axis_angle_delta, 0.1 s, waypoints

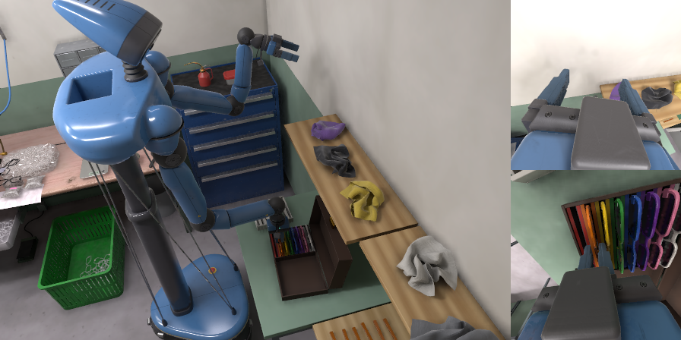R 434 -174 60, 0 0 -100, 99 -13 0, 14. L 676 234 743, 87 -32 -37, -35 -94 0, 94. Base. Camera 167 -1257 1463, 13 74 -66, 96 -26 -9

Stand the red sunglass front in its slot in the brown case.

right position: 0.3 1.0 3.0; rotation: 0.22 -0.24 0.95 0.7
left position: 0.0 0.0 0.0
base: 0.0 0.0 0.0
